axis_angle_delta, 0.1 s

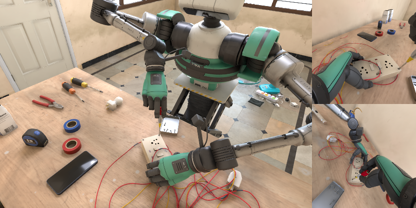R 418 26 147, 4 7 -100, 79 61 7, 3, tips 16 36 123, 24 55 126, 4 54 124, -10 41 57, -19 37 58. L 508 103 28, -27 -50 -83, -87 49 -1, 70, tips 16 -4 125, 21 -89 126, 4 -89 125, -12 -90 121, -28 -85 109. Camera 804 295 562, -62 -47 -63, -61 79 1

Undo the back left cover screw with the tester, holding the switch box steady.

right position: 0.1 0.0 0.0; rotation: -0.01 -0.03 1.00 22.0; gripper: 0.0; thumb: 0.2 2.5 -1.1; index: -0.4 -1.5 -0.6; middle: 0.1 -1.1 -0.6; ring: 0.0 0.0 -0.1; little: 0.1 0.0 0.0
left position: 0.0 0.0 -0.1; rotation: 0.35 0.92 -0.17 0.6; gripper: 5.5; thumb: 0.1 -3.6 -0.5; index: -0.1 2.0 -0.1; middle: 0.0 1.3 -0.1; ring: 0.0 0.4 0.0; little: 0.1 0.0 0.1
